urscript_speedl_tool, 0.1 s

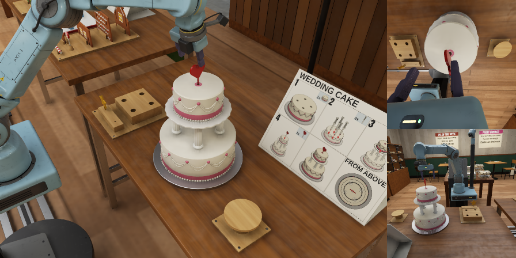R 14 476 848, 18 97 18, 70 0 -71, 69. Camera 854, 0 65 76, 100 1 0

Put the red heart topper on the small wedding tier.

speedl(in_tool([-0.112, -0.099, -0.152, 0.00, 0.00, 0.00]), a=5)
rq_move(0)
